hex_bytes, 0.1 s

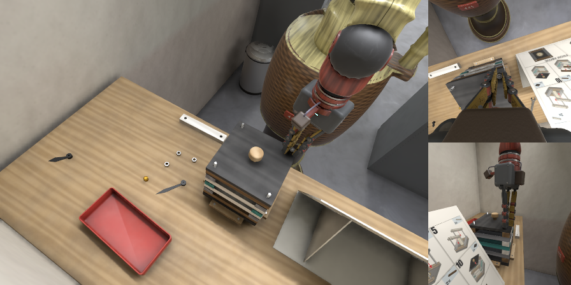R 240 499 325, 0 100 0, 70 0 -71, 12. Base. Camera 695, 7 83 55, 100 -8 0

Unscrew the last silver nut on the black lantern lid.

8008008008028007E8CC4800800800
